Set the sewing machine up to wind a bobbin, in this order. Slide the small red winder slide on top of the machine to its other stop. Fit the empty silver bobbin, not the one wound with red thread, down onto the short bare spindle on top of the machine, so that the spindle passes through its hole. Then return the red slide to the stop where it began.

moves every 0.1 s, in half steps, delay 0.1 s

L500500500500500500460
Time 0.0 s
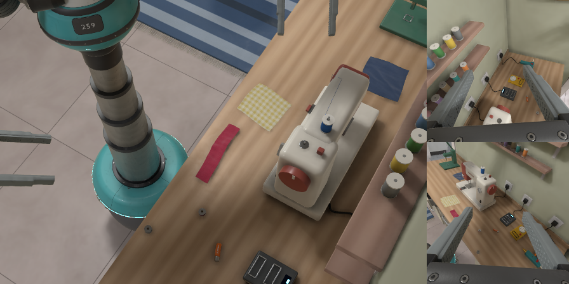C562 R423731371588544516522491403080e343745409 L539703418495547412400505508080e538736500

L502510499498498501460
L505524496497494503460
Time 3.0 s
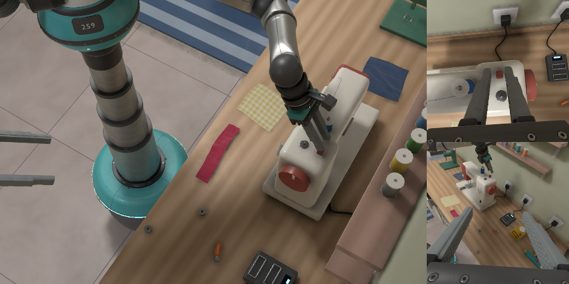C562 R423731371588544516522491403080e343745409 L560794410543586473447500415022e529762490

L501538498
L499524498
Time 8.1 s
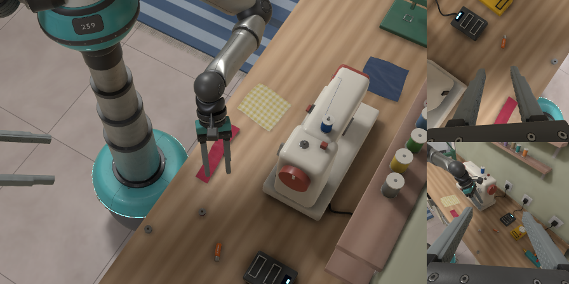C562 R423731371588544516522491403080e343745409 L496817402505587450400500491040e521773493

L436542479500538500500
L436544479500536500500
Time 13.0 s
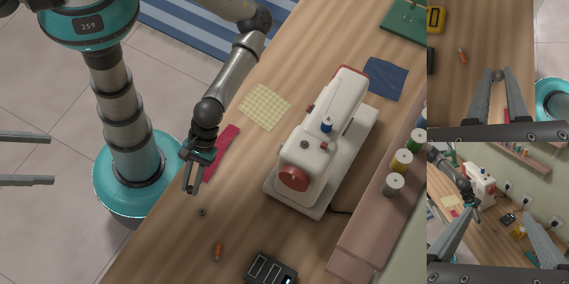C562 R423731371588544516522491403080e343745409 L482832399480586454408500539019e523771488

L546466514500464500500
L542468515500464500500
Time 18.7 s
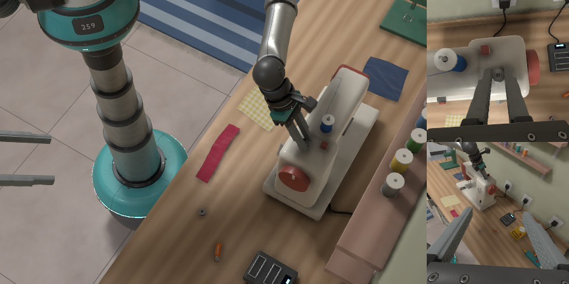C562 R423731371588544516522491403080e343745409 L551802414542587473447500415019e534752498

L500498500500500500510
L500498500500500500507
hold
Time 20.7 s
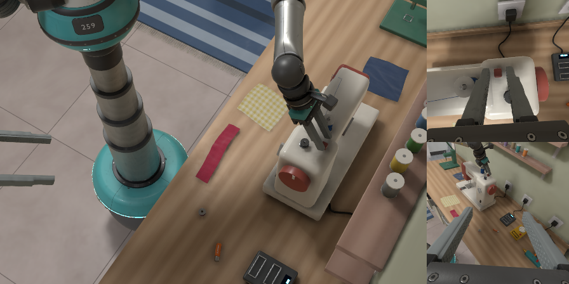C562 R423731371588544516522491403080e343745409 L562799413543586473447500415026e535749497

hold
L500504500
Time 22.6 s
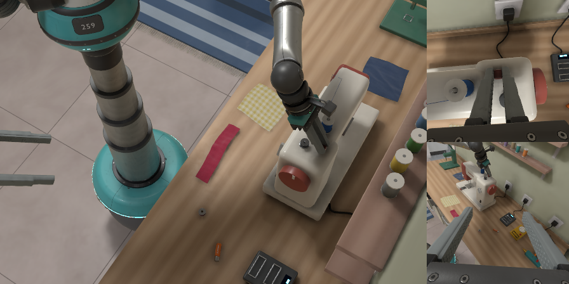C562 R423731371588544516522491403080e343745409 L561801410543586473447500415013e534752494

L494500487
L496500493
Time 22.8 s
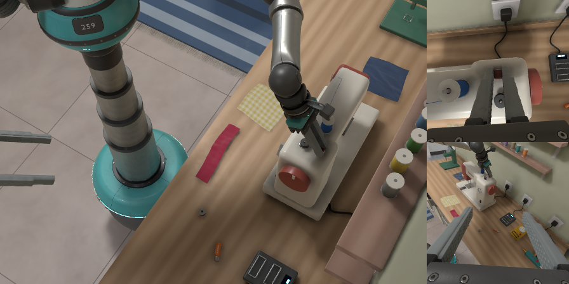C562 R423731371588544516522491403080e343745409 L560801409543586473447500415013e534753493

hold
hold
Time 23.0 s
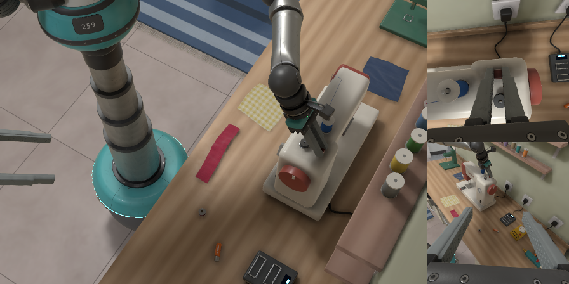C562 R423731371588544516522491403080e343745409 L560801409543586473447500415013e534753492

hold
L499500496500500500510
L499500498500500500509
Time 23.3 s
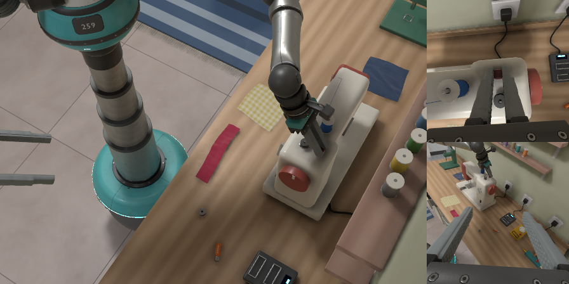C562 R423731371588544516522491403080e343745409 L560801409543586473447500415013e534753492

L500500500
hold
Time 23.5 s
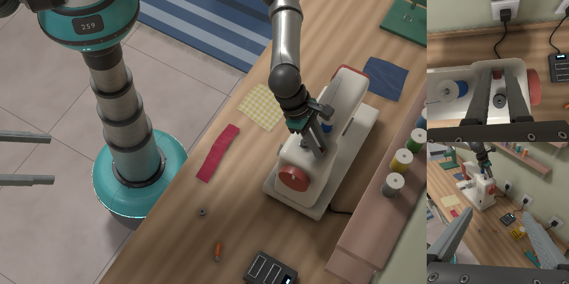C562 R423731371588544516522491403080e343745409 L560801409543586473447500415022e534753492

L501500502
hold
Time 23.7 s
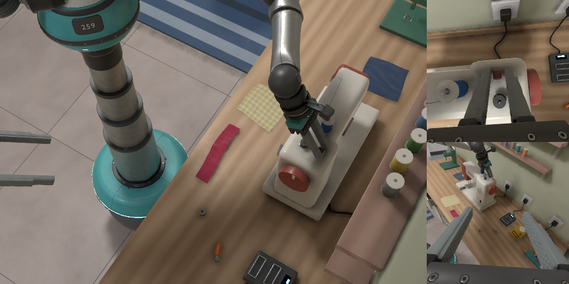C562 R423731371588544516522491403080e343745409 L560801409543586473447500415022e534753492

hold
hold
hold
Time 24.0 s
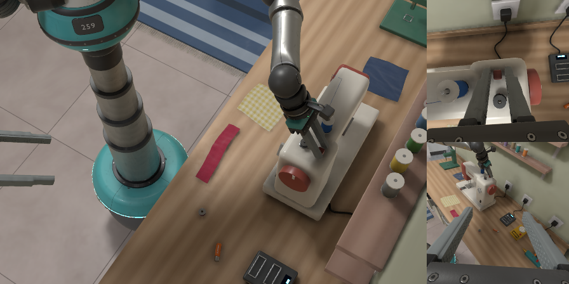C562 R423731371588544516522491403080e343745409 L560801409543586473447500415022e534753492

L500490500
L498476501
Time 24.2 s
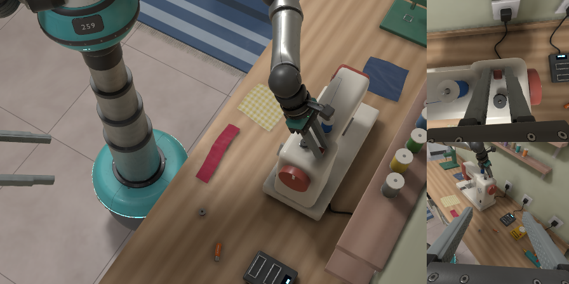C562 R423731371588544516522491403080e343745409 L560801409543586473447500415022e534753492

L495458504
L488446510500500500528
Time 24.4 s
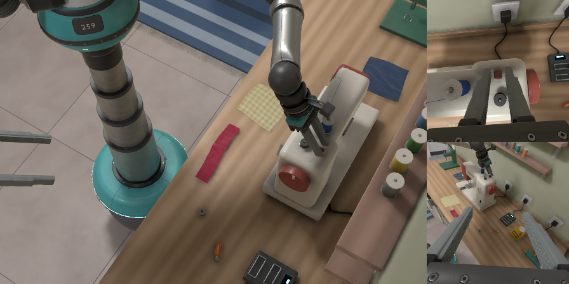C562 R423731371588544516522491403080e343745409 L560796409543586473447500415022e535750493

L472442518
L460440526
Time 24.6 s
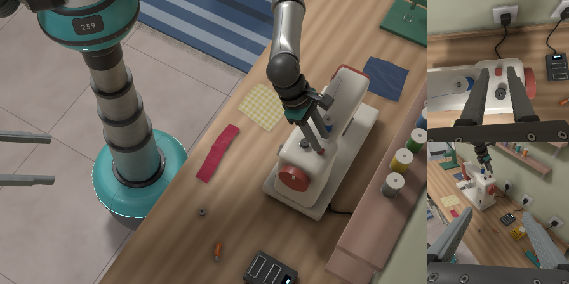C562 R423731371588544516522491403080e343745409 L557790411543586473447500415037e536746494

L458448527
L463458523
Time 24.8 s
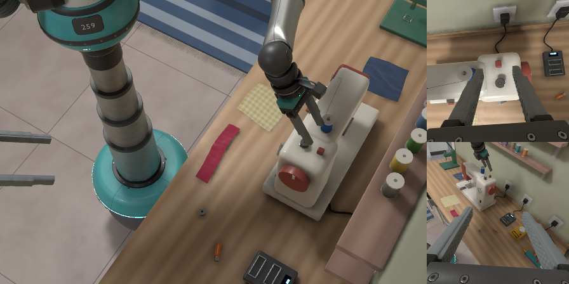C562 R423731371588544516522491403080e343745409 L553785413543586473447500415050e537745495

L474470518
L483482513
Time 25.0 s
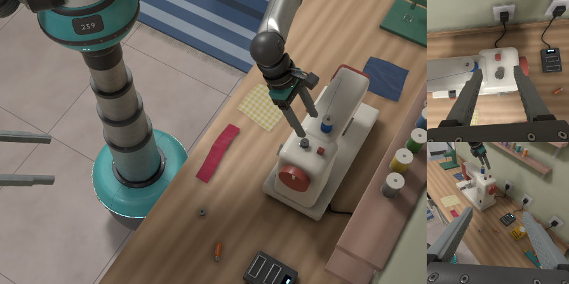C562 R423731371588544516522491403080e343745409 L549780416543586473447500415050e537744497

L492492507
hold
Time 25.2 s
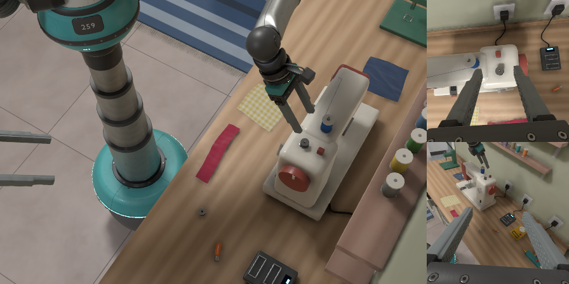C562 R423731371588544516522491403080e343745409 L548779417543586473447500415050e536744497

hold
hold
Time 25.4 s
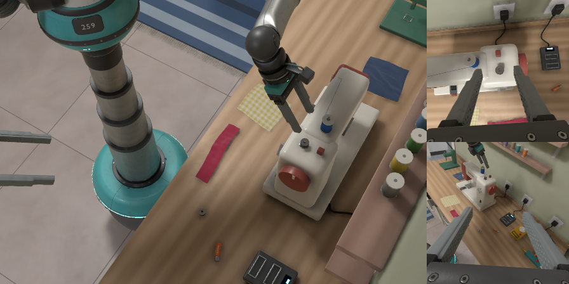C562 R423731371588544516522491403080e343745409 L547779417543586473447500415050e536744497

hold
hold
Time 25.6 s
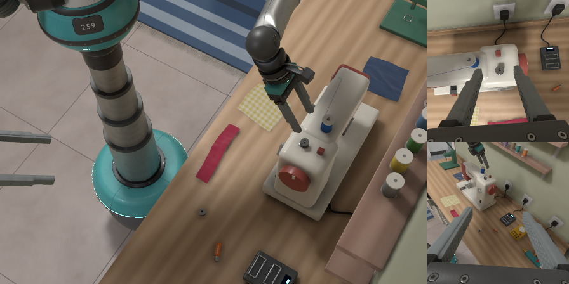C562 R423731371588544516522491403080e343745409 L547779417543586473447500415050e536744497

hold
hold
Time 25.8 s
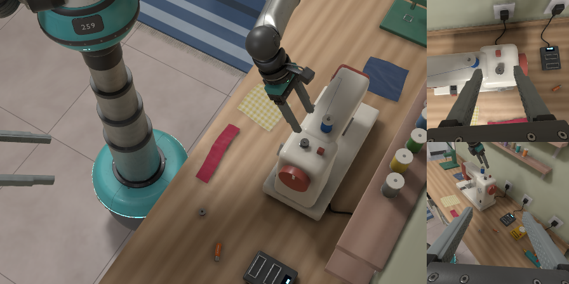C562 R423731371588544516522491403080e343745409 L547779417543586473447500415050e536744497

hold
hold
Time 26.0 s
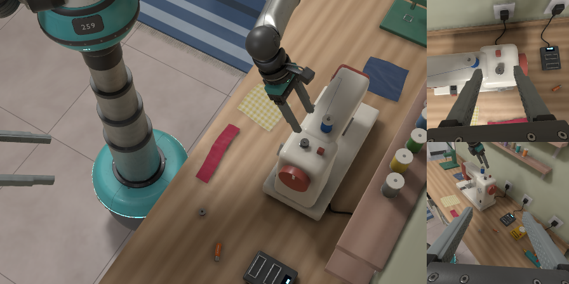C562 R423731371588544516522491403080e343745409 L547779417543586473447500415050e536744497

done
